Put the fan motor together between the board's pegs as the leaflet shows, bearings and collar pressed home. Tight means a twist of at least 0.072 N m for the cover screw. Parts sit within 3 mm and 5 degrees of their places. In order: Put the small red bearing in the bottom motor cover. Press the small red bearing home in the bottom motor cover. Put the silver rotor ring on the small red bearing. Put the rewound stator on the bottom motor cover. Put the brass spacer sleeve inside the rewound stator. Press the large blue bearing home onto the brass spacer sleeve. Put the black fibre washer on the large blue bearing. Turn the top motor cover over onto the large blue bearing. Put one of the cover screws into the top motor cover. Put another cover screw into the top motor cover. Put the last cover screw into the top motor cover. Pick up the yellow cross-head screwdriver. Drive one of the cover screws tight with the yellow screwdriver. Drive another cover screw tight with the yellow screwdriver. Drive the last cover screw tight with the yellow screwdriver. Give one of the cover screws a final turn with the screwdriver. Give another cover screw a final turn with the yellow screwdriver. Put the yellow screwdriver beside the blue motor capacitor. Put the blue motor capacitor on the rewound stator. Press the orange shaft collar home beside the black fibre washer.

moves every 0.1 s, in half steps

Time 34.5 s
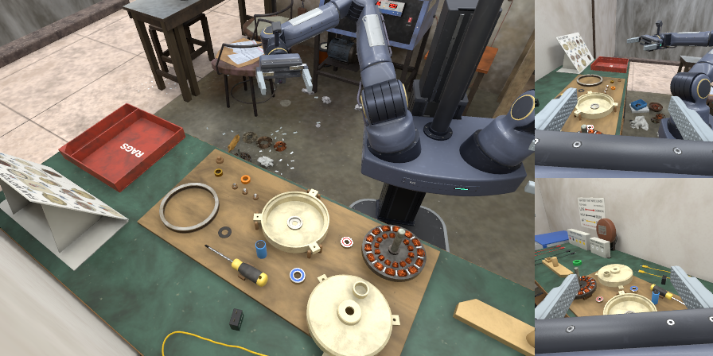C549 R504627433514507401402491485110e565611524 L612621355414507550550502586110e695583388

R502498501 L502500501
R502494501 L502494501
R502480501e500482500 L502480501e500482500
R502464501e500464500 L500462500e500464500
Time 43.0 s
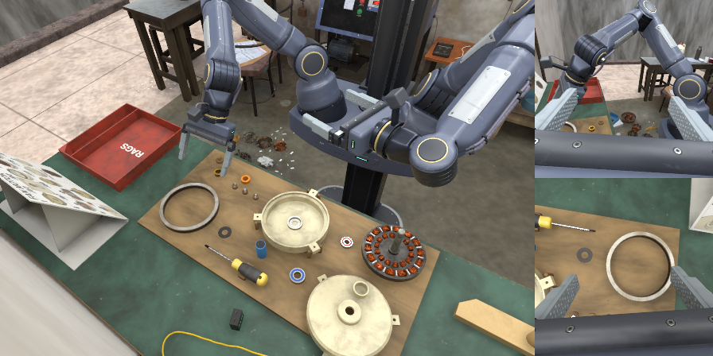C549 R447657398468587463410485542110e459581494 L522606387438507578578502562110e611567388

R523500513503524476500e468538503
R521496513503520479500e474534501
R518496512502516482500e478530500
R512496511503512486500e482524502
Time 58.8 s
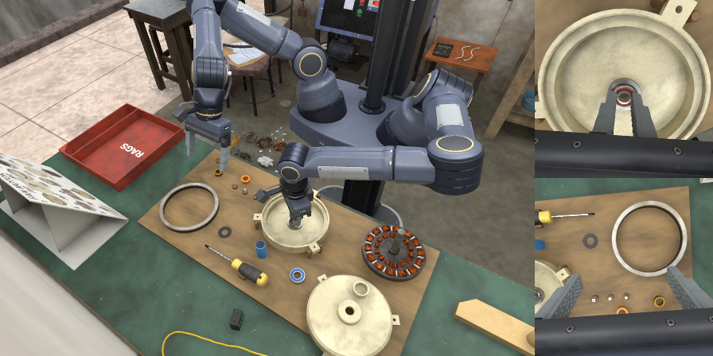C549 R449658402481594473417500556102e451593495 L505697380500600500471500596017e578619356

R417536520517500489460 L509400499
R408542521520500486460 L520394491e529448507
R405544521520500486460 L533400485500498500516e541454503
R407546520523500487500 L554412473497486502500e564452502
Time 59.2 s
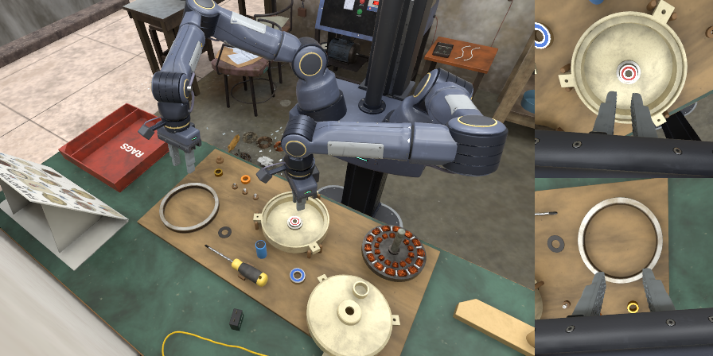C549 R429667406492599487417501556037e445602491 L509675378499600500471500596017e585608357

R411550522524500486500 L569424463493472507500
R426562516519500489500 L582444454491460511500
R445574511 L587464450491456511500
R468576507503500501500 L593482449490456510500e608466521
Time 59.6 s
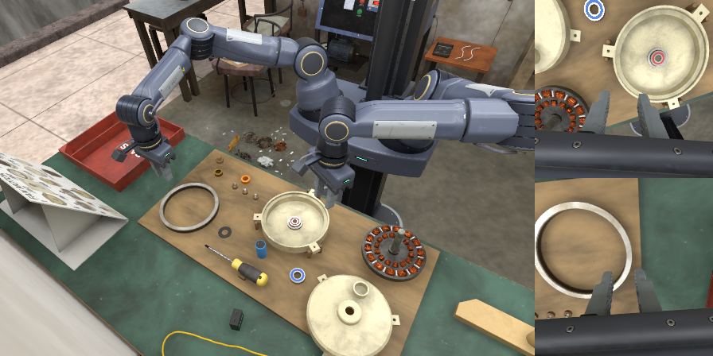C549 R413680409500600500417500556026e441614482 L524663369493600493448502585033e605597360

R489566502 L595492447490460510500e606472527
R501552502 L597496446492462510500e603476534
R503536501 L597498446492462510500e599476542
R503520501 L598498448490460510500e593476551
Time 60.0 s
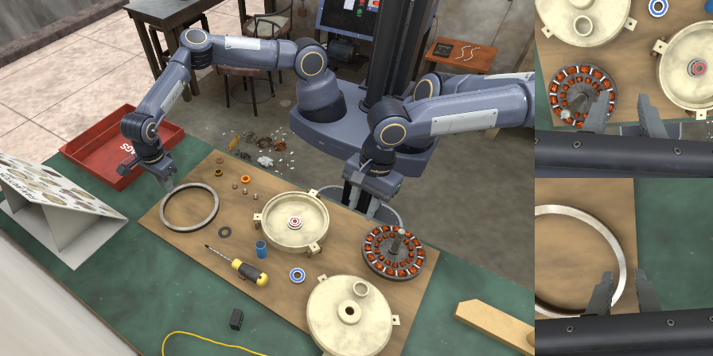C549 R411692410500600500417500556026e440620482 L544661358489598484425502566033e628591367

R503506501500500500500 L595498447490462510500
L588498452491466508500
L577500460493470507500
L555500470496478505500
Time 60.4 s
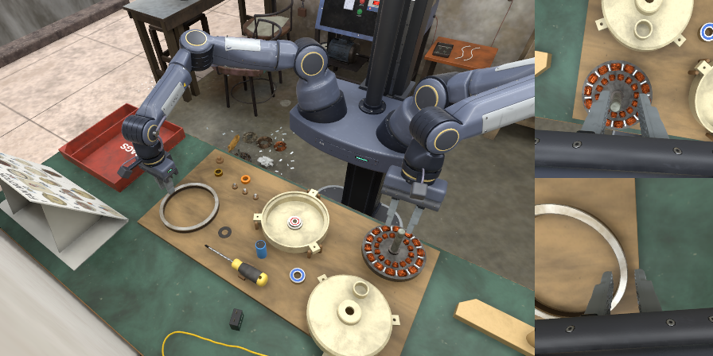C549 R411693410500600500417500556026e440621481 L562661348488596475411501546033e643586379

L535498481497486502500
L518498490
L507500500498498501500
R501498502
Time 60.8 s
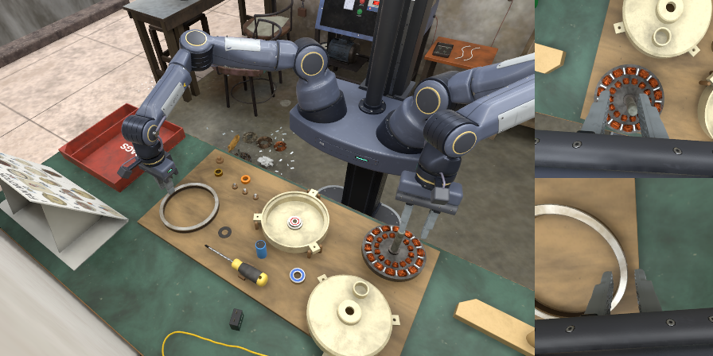C549 R411693410500600500417500556026e440621481 L566661345488596473408500540033e646585382

L503498501
hold
R501500502
R501510502
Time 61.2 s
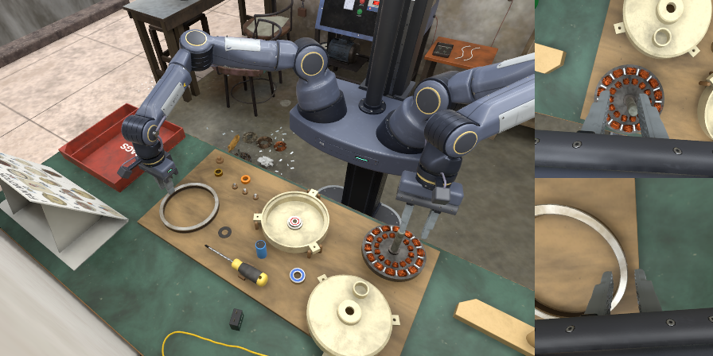C549 R411693410500600500417500556026e440621481 L567661345488595473408500540033e646585383

R501522502
R500530500
R500532500
R500526500
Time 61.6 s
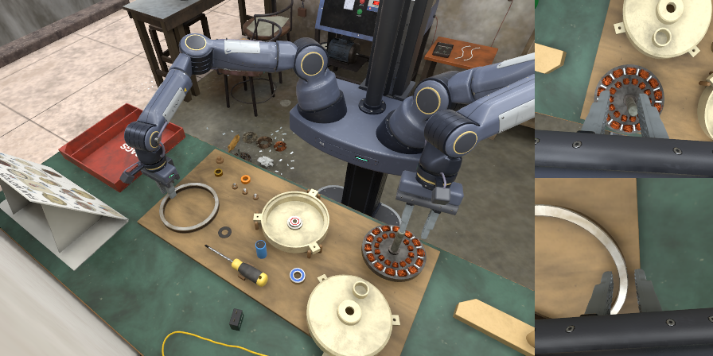C549 R411698409500600500417500556026e439624481 L566661345488595473408500540033e646585383

R501520502
hold
hold
R501498502
R501498502500500500474
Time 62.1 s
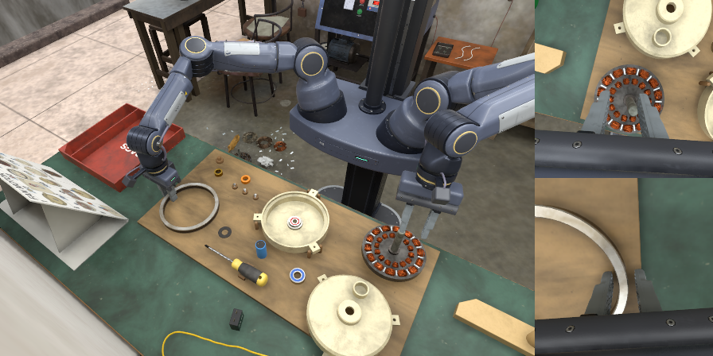C549 R411701409500600500417500556026e439625481 L566661345488595473408500540033e646585383

hold
hold
hold
hold
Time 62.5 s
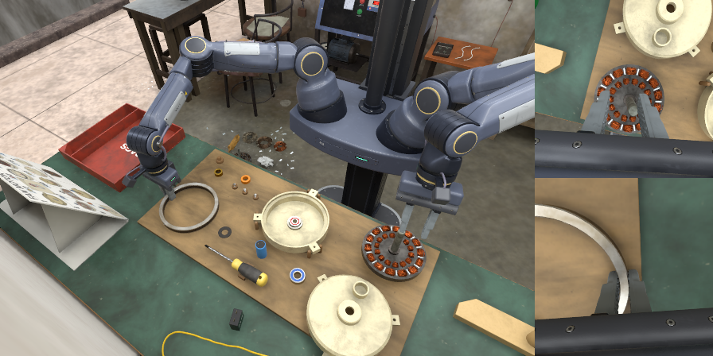C549 R411701409500600500417500556011e439625481 L567661345488595473408500540033e646585383

hold
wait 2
R503472501e501496504
R512446499e503480508
R535422491497500499500e507458507
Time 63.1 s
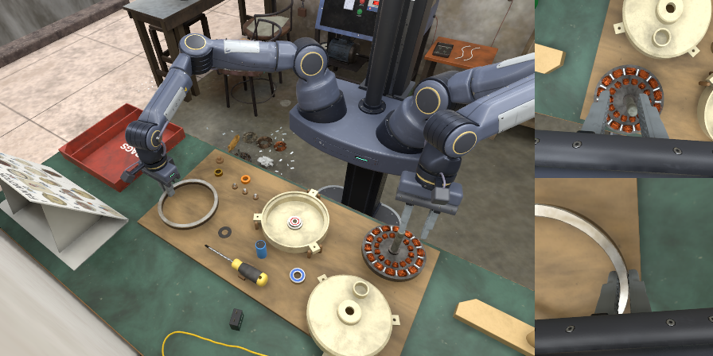C549 R412695409499600501417499556011e439623481 L566661345488595473408500540033e646585383

R561416487
R586428480
R601450477
R607476476
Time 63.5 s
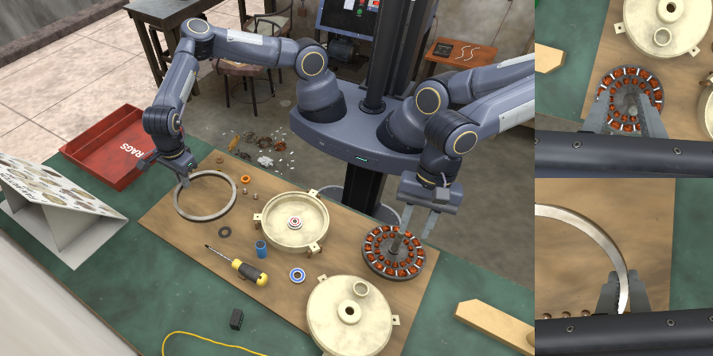C549 R430683405498600500418498557011e442613482 L567661345488595473408500540033e646585383

R610484476
R612490477e504494478
R611494478e505496472
R611496475e507496464
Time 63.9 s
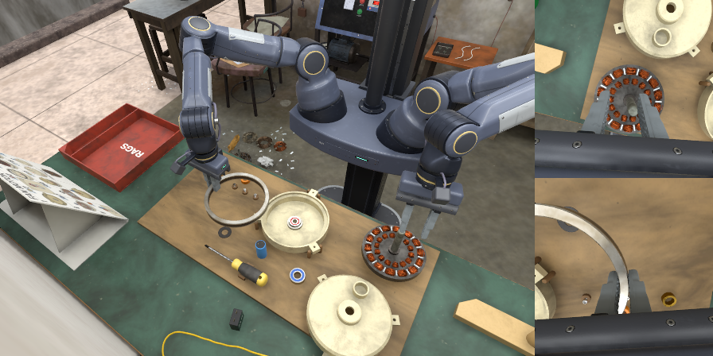C549 R450682401498600500418498557011e444609477 L566661345488595473408500540033e646585383

R610496476 Le500508493
R610496476
R608500477
R599502478
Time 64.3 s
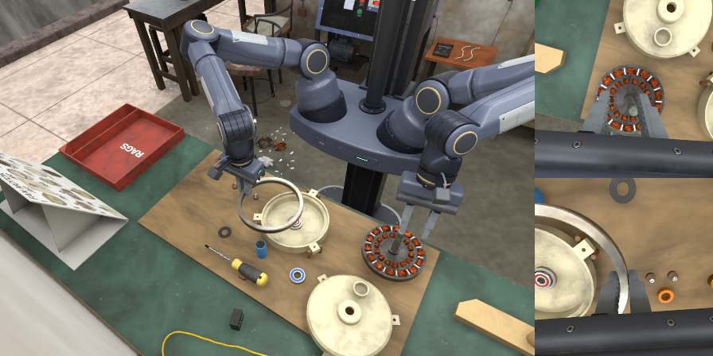C549 R475683395498600501418498557011e447608467 L567661345488596473408500540033e647585382

R582506483
R564512488
R548518492
R530524494e499524481
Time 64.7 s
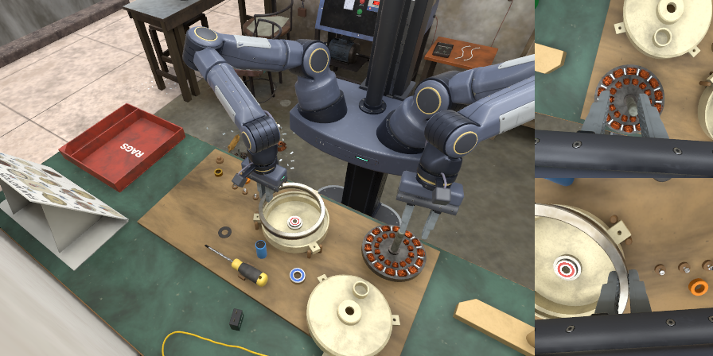C549 R487686392498600501417498556011e450608458 L567661345488595473408500540033e646585382

R516524499
R506516501
hold
hold
R501494502498500497500
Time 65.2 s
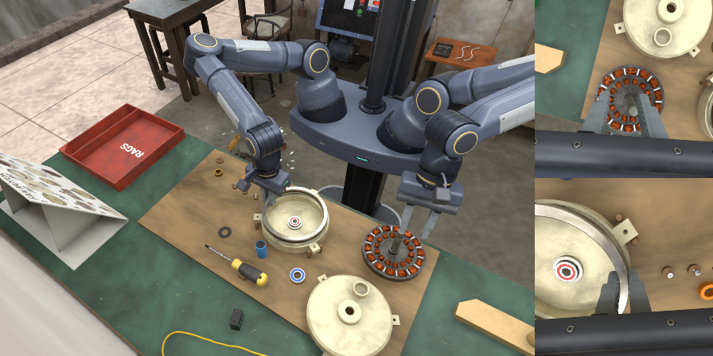C549 R488690392499600501417499556011e450611456 L567661345488595473408500540033e647585382

hold
R502498503499500496500
R502502503502500496500
R502506503502500496500
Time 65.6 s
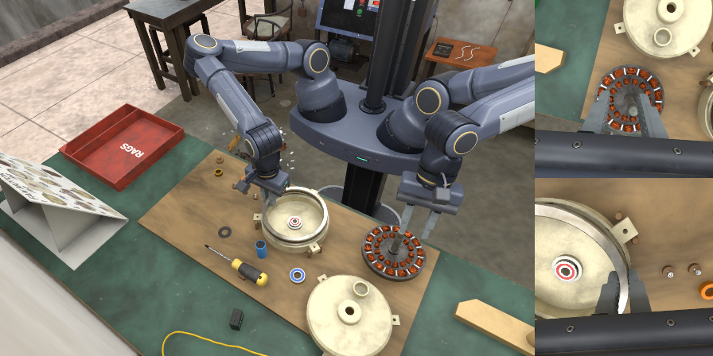C549 R488691392500600502417499556011e449612456 L567661345488595473408500540033e647585382

R504508502
R504508502
R501508502
hold
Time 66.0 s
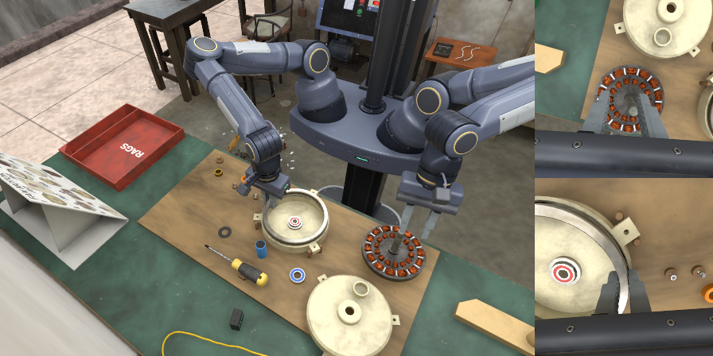C549 R489693392501600502417499556011e449613455 L567661345488595473408500540033e647585382

R501498502
hold
hold
R501500502500500500510
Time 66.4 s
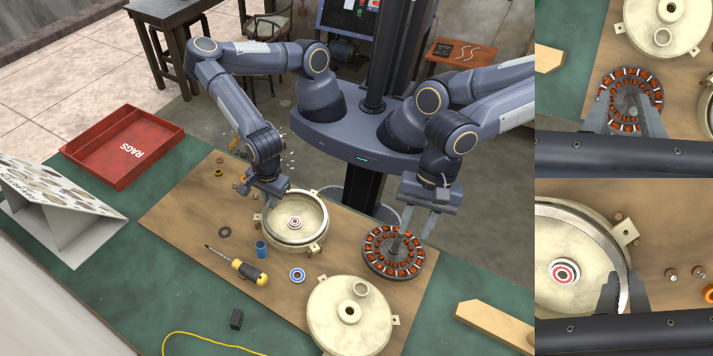C549 R489693392500600503417499556011e449613455 L567661345488595473408500540033e647585382

hold
R501498502499500498508
hold
hold
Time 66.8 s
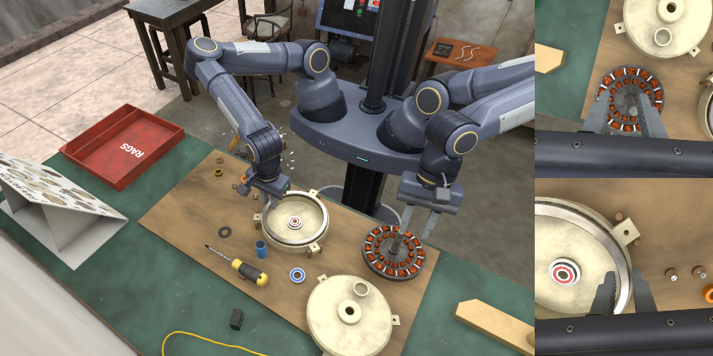C549 R489693392500600503417499556019e450613455 L567661345488595473408500540033e647585382

hold
hold
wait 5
R499476503 L496500512500518500506
R498450504 L490502521500536500500
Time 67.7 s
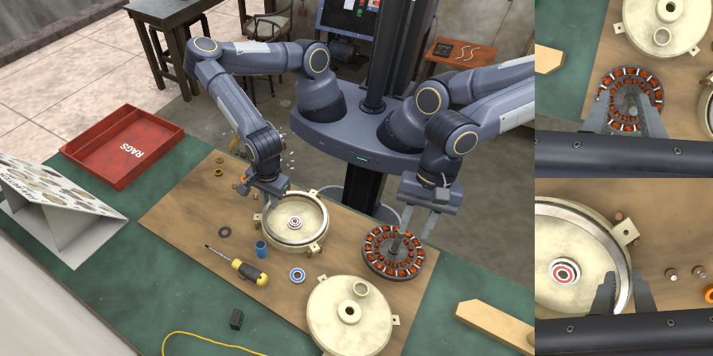C549 R489693392500600503417499556019e449613456 L567661345488595473409500540033e647586382

R494420509 L486510529502548499500
R487408516500500500514e504456531 L485524532502550499500
R474406525500502500500e500456546 L489544522500534500500
R462414536498504501500e498456562 L495560511
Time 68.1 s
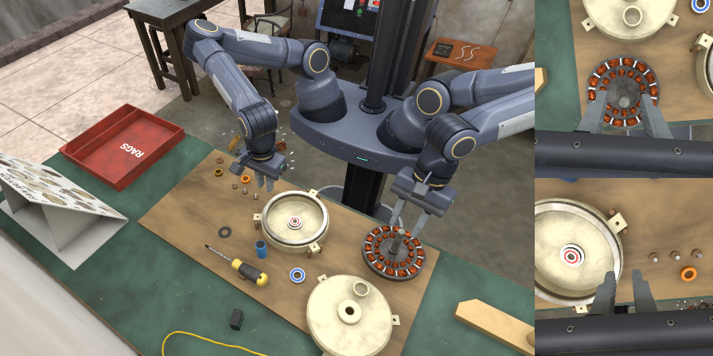C549 R487677394500600502418499557019e450603463 L564665350480596479427500568039e650592379

R445430547491508508500e499452583 L501554504
R435448557485514513500e503452600 L502538503
R426466562481516515500e505456610 L499518503
R421478566483516514500e512462613 L499506503
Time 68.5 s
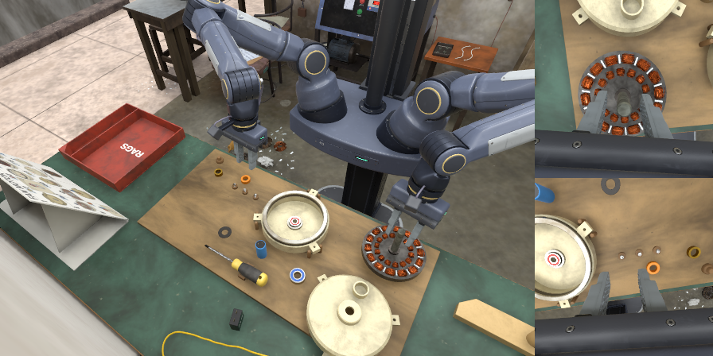C549 R473663406492599493423499564033e451593483 L563676351480596479428500570039e649596375

R421490566485514513500e517470607
R421496568485514513500e522476604
R432498561486512512500e524482588
R441498552490510510500e524486571
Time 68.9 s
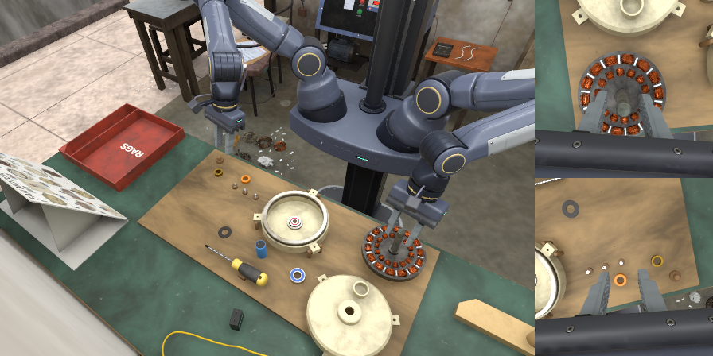C549 R457661419482597483430500571033e455588504 L563676351480596479428500569039e649596375

R457498536493508507500e520492547
R472498524496506505500
R487498513497502502500
R496498505498500501500
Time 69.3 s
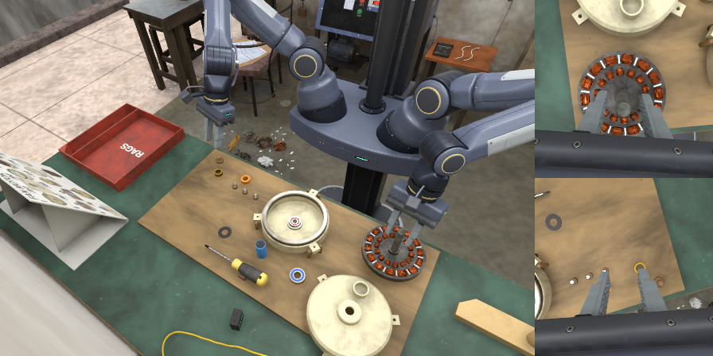C549 R450661424478596480433500574033e458587512 L563676351480596479428500569039e649596375

hold
hold
L501510502
L501524502
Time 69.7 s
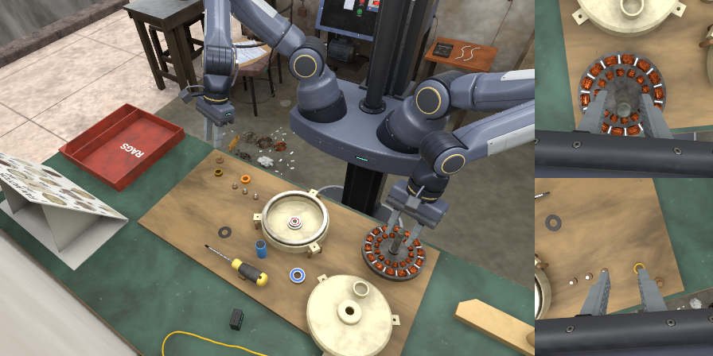C549 R450661424478595480433500574033e458586512 L563676351480596479428500569039e649596375

L501532502
L500532500
L500526500e496522483
L501520502
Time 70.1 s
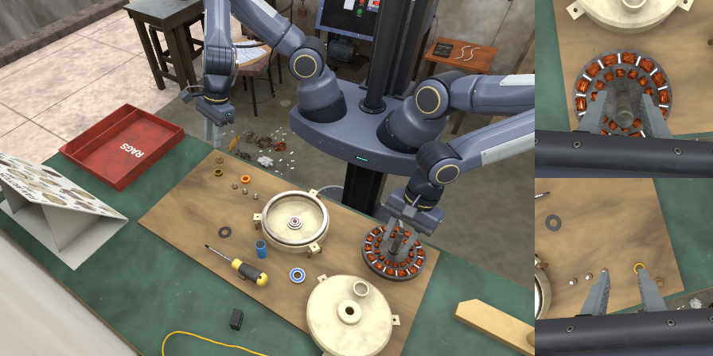C549 R450661424478595480433500574033e458586512 L563683350480596479428500570039e648600372

L502510503
hold
hold
L501500502502500499461
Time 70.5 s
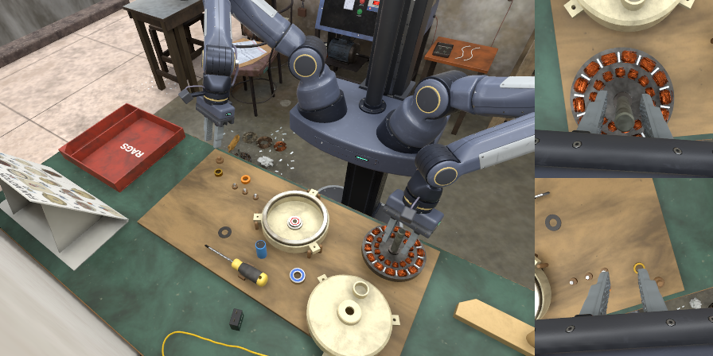C549 R450661424478596480433500574033e458586512 L563684351480596479428500569039e648601371

hold
L501498502500500500500
L501498502
hold
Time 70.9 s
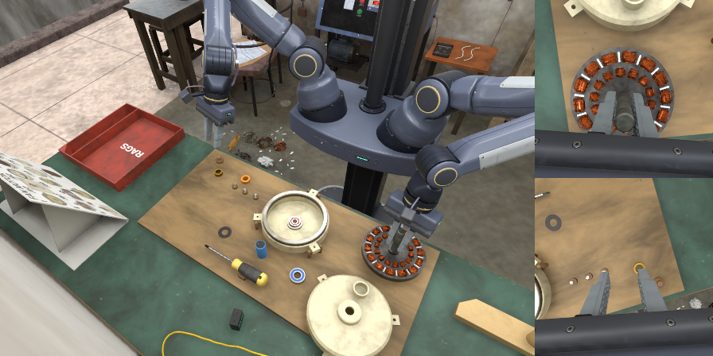C549 R450661424478596480433500574033e458586512 L563684351480596479428500569017e648601371

hold
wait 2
L497474502
L492450506
L467422515
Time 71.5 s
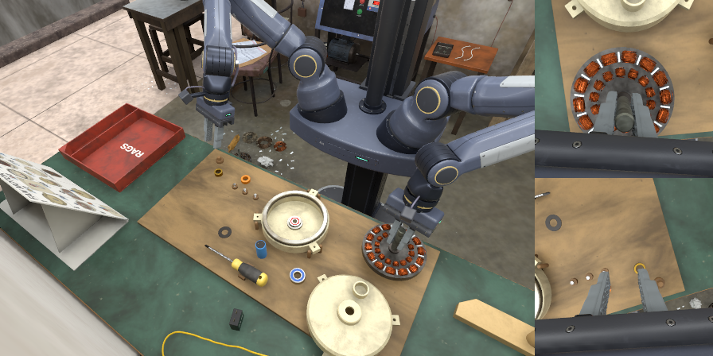C549 R450661424478596480433500574033e458586512 L563681351481596480428500569017e647598372

L442406532e460468498
L419420541e439478481
L405444545e415486468
L401468546e405492463
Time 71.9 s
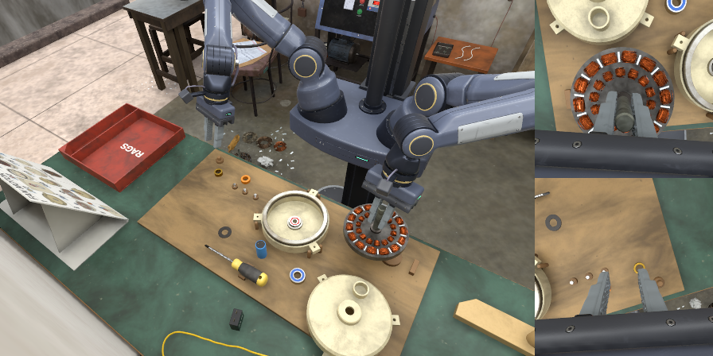C549 R450661424478595480433500574033e459586512 L551669357481596480428500569017e635594369

L403478546
L405484548
L406486550
L402488552e387514480
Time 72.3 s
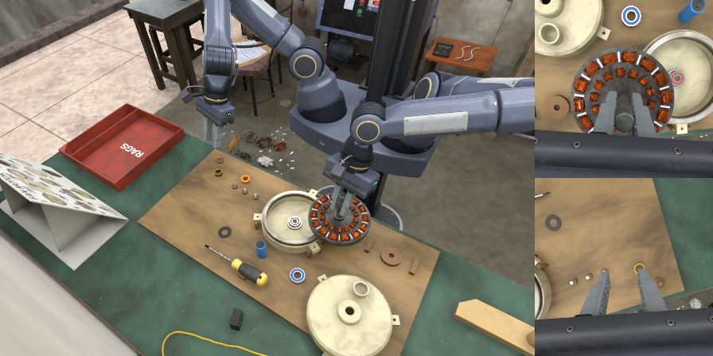C549 R450661424478595480433500574033e459586512 L530668366481596479428500569017e614594362

L407488549
L417494545
L433498536
L449504528
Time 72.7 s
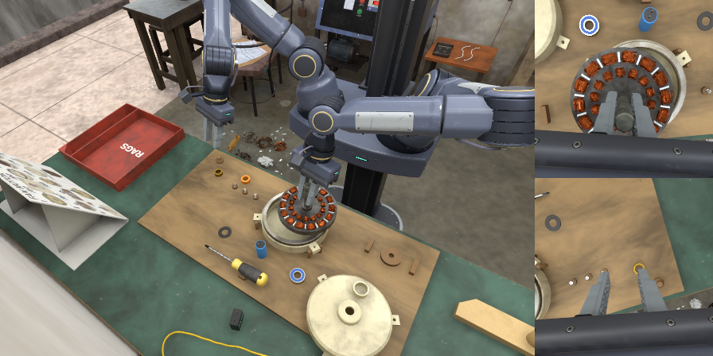C549 R450661424478596480433500574033e459586512 L510669376480596479428500569017e593597361

R504498502 L463510520
L479514512
L493514507
L502504503
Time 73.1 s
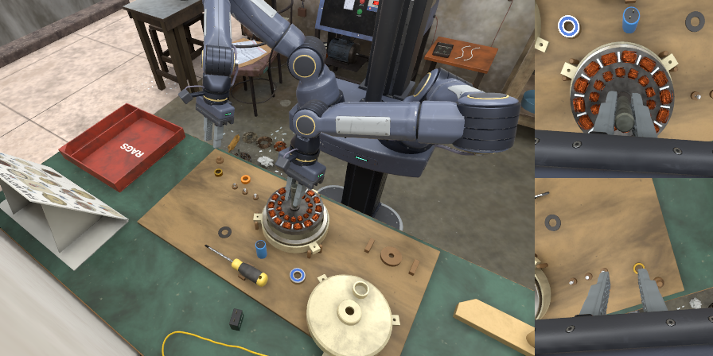C549 R450661424478596480433500574033e459586512 L504674379480596479428500569017e586600361

hold
hold
hold
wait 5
L503494501
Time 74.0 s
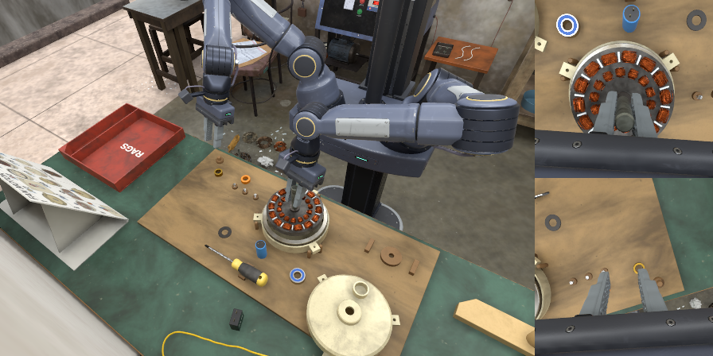C549 R450661424478596480433500574033e459586512 L504675379480596480428500569017e586600361

L503502501e497514495
L506508501e497514495
L504508502
L504506502
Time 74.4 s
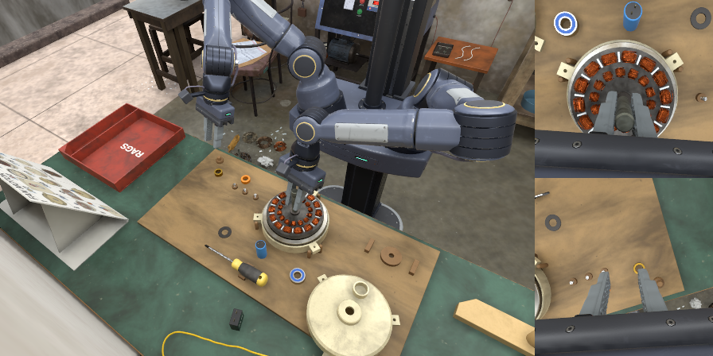C549 R450661424478596480433500574033e459586512 L504678378480596479428500569017e585603360

L504506502
L504506502
L502504503
L504506502
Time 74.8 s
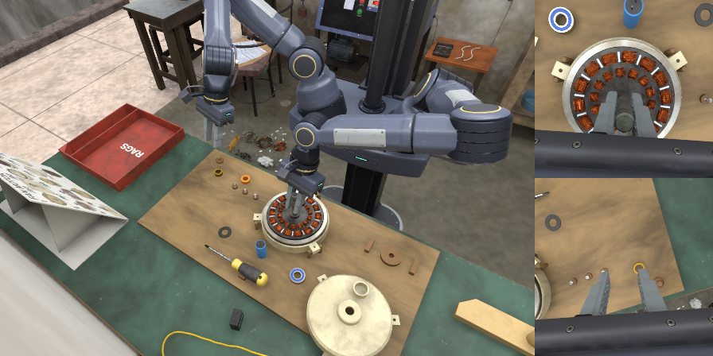C549 R450661424478596480433500574033e459586512 L504682378480596480428500569017e584605359

L504502502
L504496502
L504496502
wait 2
L504488502
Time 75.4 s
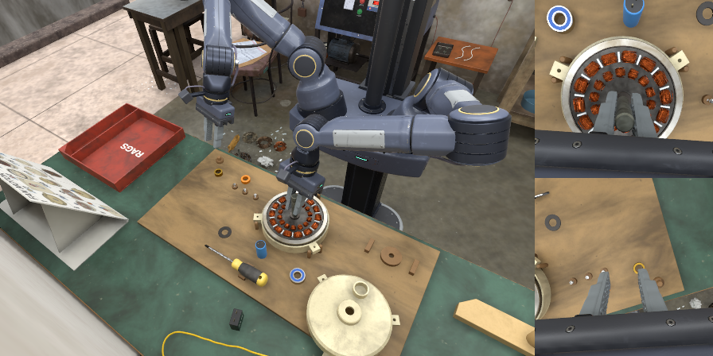C549 R450661424478596480433500574033e459586512 L504683379480596479428500569017e584605359

hold
hold
hold
L504488502
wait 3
L503498501500500500514
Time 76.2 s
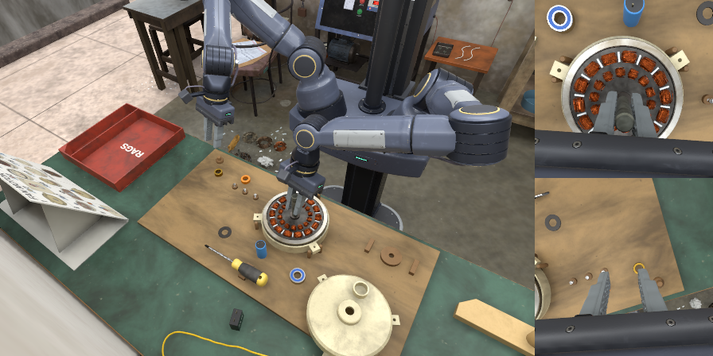C549 R450661424478596480433500574033e459586512 L504683379480596480428500569017e584605359

hold
hold
hold
hold
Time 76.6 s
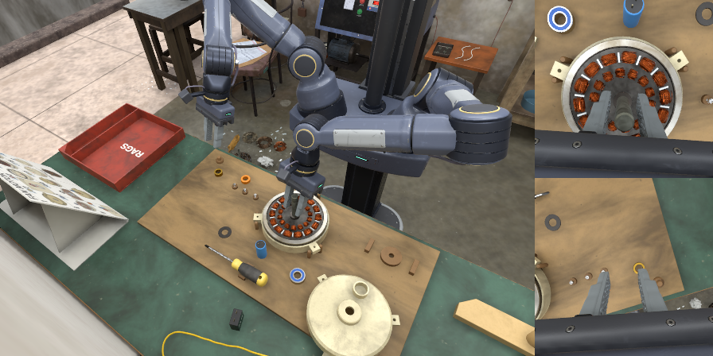C549 R450661424478596480433500574033e458586512 L504683378480596479428500569031e584605359

hold
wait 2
R501500502500500500510 L504496502
R497516509500502500500 L501478502
R494536519500506500500 L501452502
